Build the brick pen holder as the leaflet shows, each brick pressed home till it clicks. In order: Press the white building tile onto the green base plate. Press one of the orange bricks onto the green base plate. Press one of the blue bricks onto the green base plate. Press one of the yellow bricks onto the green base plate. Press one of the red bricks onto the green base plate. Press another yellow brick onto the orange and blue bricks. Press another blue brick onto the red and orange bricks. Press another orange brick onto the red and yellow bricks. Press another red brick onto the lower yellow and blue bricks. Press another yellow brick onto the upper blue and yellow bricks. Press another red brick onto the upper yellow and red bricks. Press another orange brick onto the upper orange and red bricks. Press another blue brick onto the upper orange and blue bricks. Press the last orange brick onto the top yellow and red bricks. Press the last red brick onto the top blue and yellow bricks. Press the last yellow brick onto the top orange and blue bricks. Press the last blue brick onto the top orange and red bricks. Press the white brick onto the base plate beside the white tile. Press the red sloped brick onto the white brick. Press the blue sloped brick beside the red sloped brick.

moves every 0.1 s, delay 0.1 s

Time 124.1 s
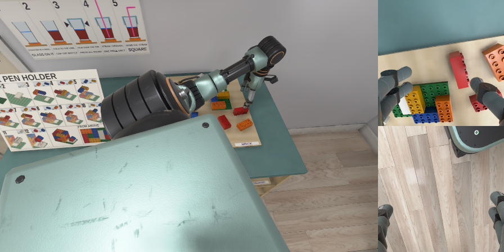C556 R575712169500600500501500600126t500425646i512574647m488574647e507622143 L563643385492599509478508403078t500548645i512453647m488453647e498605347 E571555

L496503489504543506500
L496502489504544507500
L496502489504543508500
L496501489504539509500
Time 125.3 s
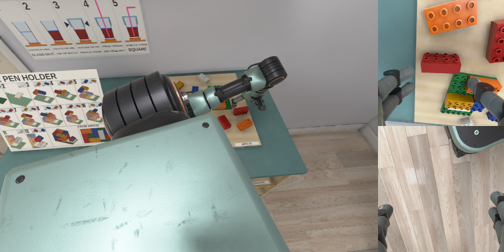C556 R575712169500600500501500600126t500425646i512574647m488574647e507622143 L560645378493595529402500478071t500545645i512457647m488457647e491613340 E571555

L500503500
L501509500
L500518500
L499523499t500496500i500504500m500504500
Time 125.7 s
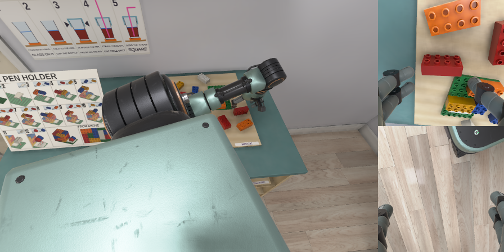C556 R575712169500600500501500600126t500425646i512574647m488574647e507622143 L561647378493595529402500478072t500545645i512456647m488456647e492614339 E571555

L499518499t500495500i500505500m500505500
L499512499t500495500i500505500m500505500
Lt500495500i500505500m500505500
L499501500t500495500i500505500m500505500
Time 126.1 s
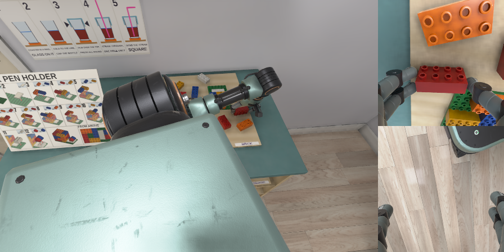C556 R575712169500600500501500600126t500425646i512574647m488574647e507622143 L560655378493595529402500478063t500541646i512461647m488461647e491616336 E571555

Lt500500499i500505500m500505500
Lt500496500i500503500m500503500
Lt500488498i500507499m500507499
Lt500481497i500511498m500511498
L500499499t500481497i500513498m500513498
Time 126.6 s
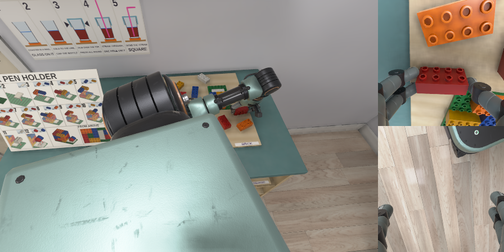C556 R575712169500600500501500600126t500425646i512574647m488574647e507622143 L560655378493595529402500478059t500539645i512463647m488463647e491616336 E571555

Lt500480496i500515497m500515497
Lt500481496
L499497499
L499494500499500499500
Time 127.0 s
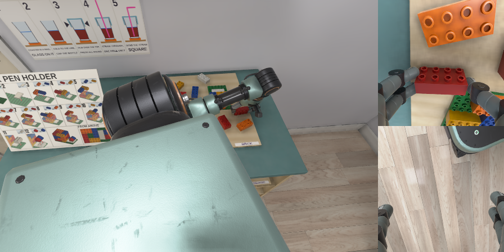C556 R575712169500600500501500600126t500425646i512574647m488574647e507622143 L561655378493595529402500478058t500538645i512463647m488463647e491616336 E571555

L498492500493500498500
L498492501485500497500
L497493501477500495500
L496495501470500493500
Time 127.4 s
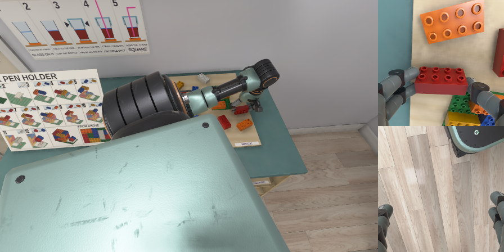C556 R575712169500600500501500600126t500425646i512574647m488574647e507622143 L560653378496599515402500478058t500538645i512463647m488463647e490612341 E571555

L495496501467500492500
L496496502467500492500
L497497502467500492500
L497499501470500493500
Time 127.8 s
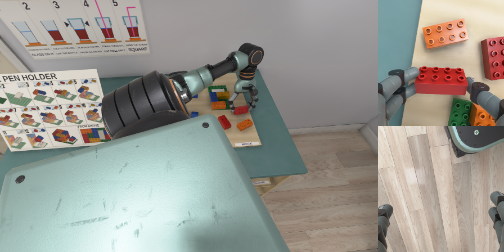C556 R576712169500600500501500600126t500425646i512574647m488574647e507622143 L559651377507595468402500478058t500538645i512463647m488463647e488602351 E571555

L498500499477500495500
L498501498486500497500
L498501499
hold
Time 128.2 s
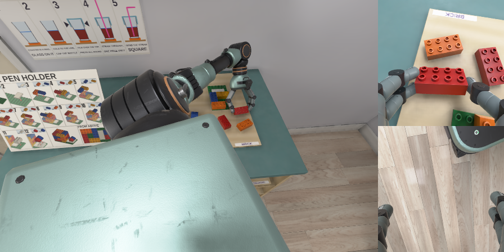C556 R575712169500600500501500600126t500425646i512574647m488574647e507622143 L558652377513580442402500478058t500538645i512463647m488463647e496598353 E571555

hold
L500500499
L500502499
L500503499
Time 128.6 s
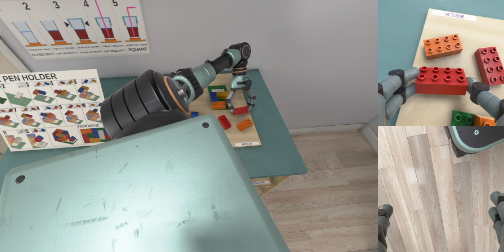C556 R575712169500600500501500600126t500425646i512574647m488574647e507622143 L558652377513580442402500478058t500538645i512463647m488463647e497598353 E571555

L499504499
L499504499
L499503499
L499503499
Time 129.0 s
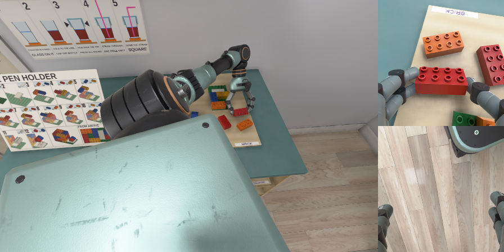C556 R575712169500600500501500600126t500425646i512574647m488574647e507622143 L558654377513580442402500478058t500538645i512463647m488463647e497599352 E571555

L499502499
L499502499
L500501499
hold
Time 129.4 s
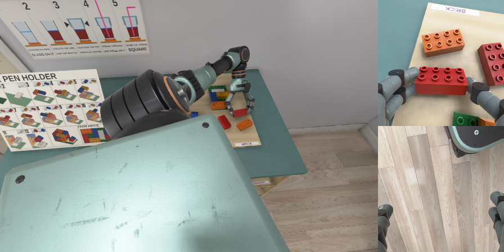C556 R575712169500600500501500600126t500425646i512574647m488574647e507622143 L558655377513580442402500478058t500538645i512463646m488463647e498599352 E571555

L500500499
L500499499
hold
hold
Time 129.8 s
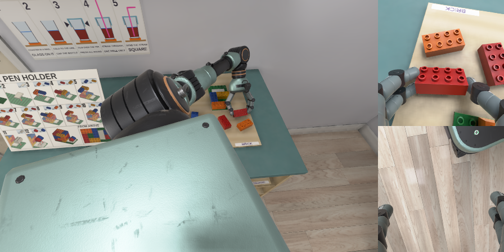C556 R575712169500600500501500600126t500425646i512574647m488574647e507622143 L559655377513580442402500478058t500538645i512463646m488464646e498599352 E571555

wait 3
Lt500490499i500507499m500507499
L499498499t500499500i500501500m500501500
Lt500501500i500499500m500499500
Lt500503500i500497500m500497500
Lt500503500i500496500m500496500
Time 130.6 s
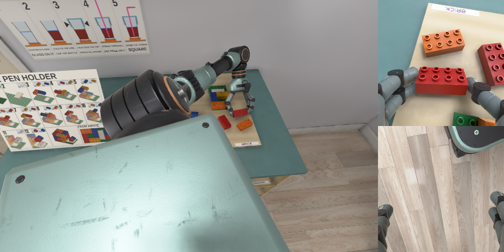C556 R575712169500600500501500600126t500425646i512574647m488574647e507622143 L558655377513580442402500478061t500540645i512462646m488462647e498599352 E571555

Lt500507500i500492500m500492500
Lt500507500i500492500m500492500
hold
hold
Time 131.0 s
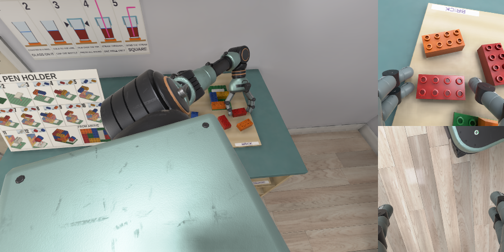C556 R575712169500600500501500600126t500425646i512574647m488574647e507622143 L558655377513580442402500478076t500547646i512454647m488454647e498599352 E571555

L500487499
L500475499
L499470500
L499473499499500500500
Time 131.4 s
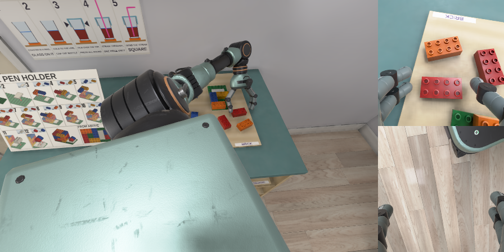C556 R575712169500600500501500600126t500425646i512574647m488574647e507622143 L559649377513581442402500478078t500548646i512453646m488453647e496598353 E571555

L499482499
hold
L499498499
hold
L498499500t500495500i500504500m500504500
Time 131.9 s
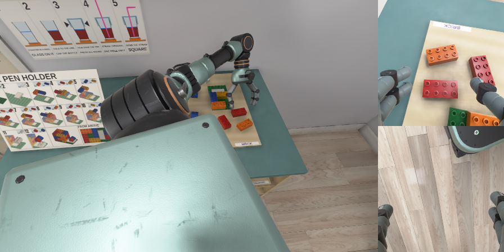C556 R575712169500600500501500600126t500425646i512574647m488574647e507622143 L558643377513580441402500478078t500548645i512453646m488453647e495596355 E571555

L495500508503500500500t500487500i500512500m500512500
L490500518506501501500i500512500m500512500
L482500533513504502500t500489500i500512500m500512500
L477500542520510503500t500493500
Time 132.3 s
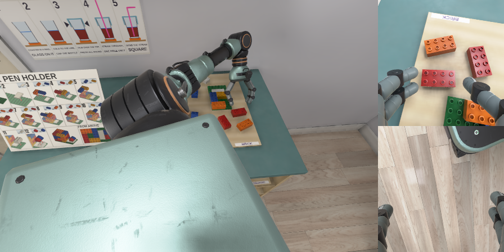C556 R575712169500600500501500600126t500425646i512574647m488574647e507622143 L555644383511584446402500480057t500537646i512463647m488463647e494595356 E571555

L484501531520526501500t500495499
L494501514516542499500t500497500i500503500m500503500
L503502500513549498500t500498500i500501500
L506502493512551496500t500492499i500506499m500507499
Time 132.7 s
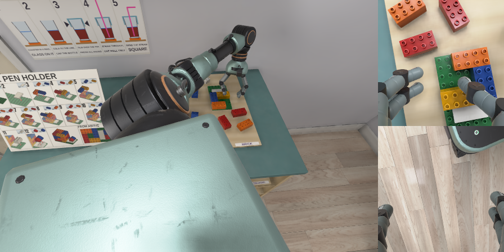C556 R575712169500600500501500600126t500425646i512574647m488574647e507622143 L550645394494595469403501524045t500531645i512469647m488469647e497593356 E571555

L508502487510552494500t500497500i500503500m500503500
L510501482508551492500t500495499i500504499m500504499
L516502473507548490500t500502501i500501501m500500501
L520502466506542489500
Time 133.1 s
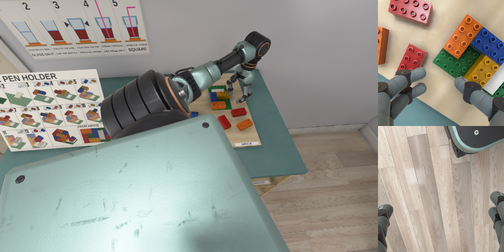C556 R575712169500600500501500600126t500425646i512574647m488574647e507622143 L554646389488599492446501584036t500526645i512473646m488473646e495600352 E571555

L518501469504527490500
L512500478502512493500t500501500
L506500489
hold
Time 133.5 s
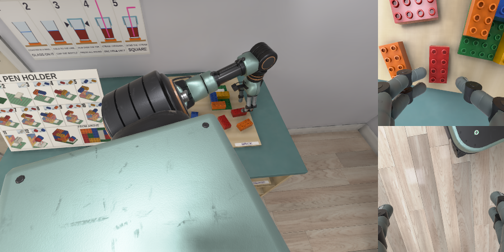C556 R575712169500600500501500600126t500425646i512574647m488574647e507622143 L561647378499600500478500598039t500528646i512473647m488472647e490605348 E571555

hold
hold
L499511498
L498522498t500496500i500505500m500505500
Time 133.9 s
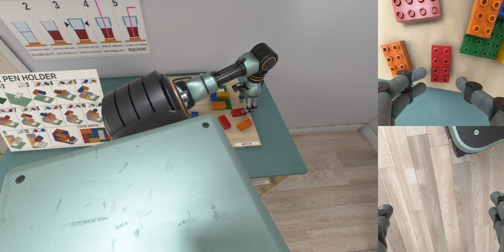C556 R575712169500600500501500600126t500425646i512574647m488574647e507622143 L561647378499600500478500597039t500529645i512473647m488473647e490605348 E571555

L498522498t500495500i500506500m500506500
L499513499t500495500i500506499m500506499
L500505499t500495500i500506499m500506499
Lt500499500i500501500m500501500
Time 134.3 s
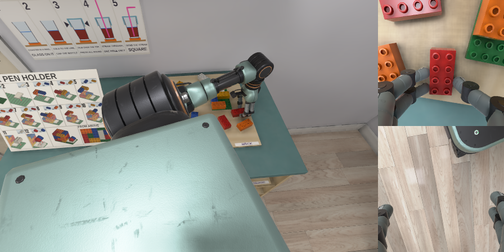C556 R575712169500600500501500600126t500425646i512574647m488574647e507622143 L561655378499600499477500597030t500524646i512478647m488478647e490608345 E571555

Lt500488496i500510497m500510497
Lt500475489i500519493m500519493
Lt500467483i500526489m500526489
hold
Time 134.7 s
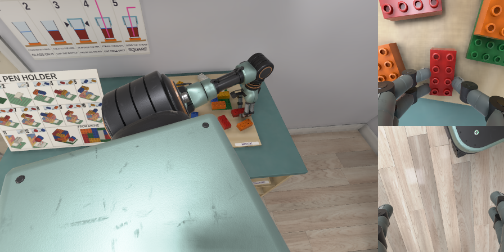C556 R575712169500600500501500600126t500425646i512574647m488574647e507622143 L561656378499600499477500597026t500522645i512479646m488479646e490608345 E571555

Li500526489m500526489
L499495499
L499491500500499499500
L497488502500494500500
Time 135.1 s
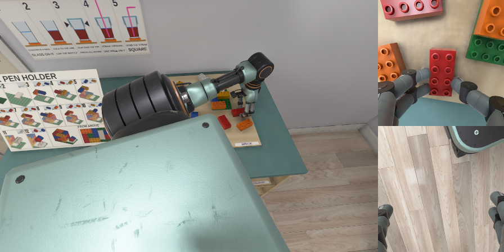C556 R575712169500600500501500600126t500425646i512574647m488574647e507622143 L561654377499600499477500597025t500521644i512479646m488479646e490608345 E571555

L494487505500486500500
L491486510500474500500
L487486514500464500500
L486488516500460500500
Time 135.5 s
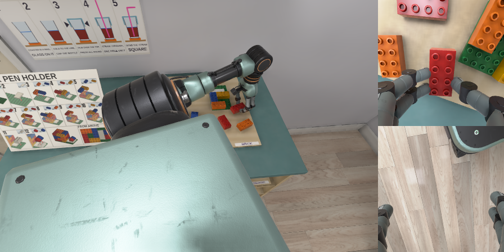C556 R575712169500600500501500600126t500425646i512574647m488574647e507622143 L558649381500600499451500587025t500521644i512479646m488479646e488605349 E571555

L486489516500458500500
L486491516499458500500
L486493516499459500500
L485495516500459500500
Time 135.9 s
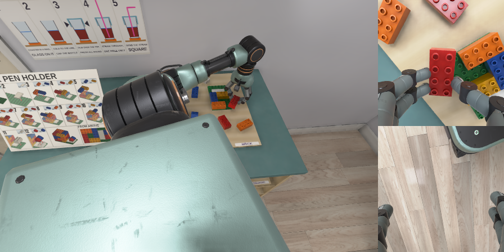C556 R575712169500600500501500600126t500425646i512574647m488574647e507622143 L553645388500600498410501544025t500521644i512479646m488479646e482598354 E571555

L487497514500462500500
L490499510500471500500
L494501506500482500500
L497503502500492500500
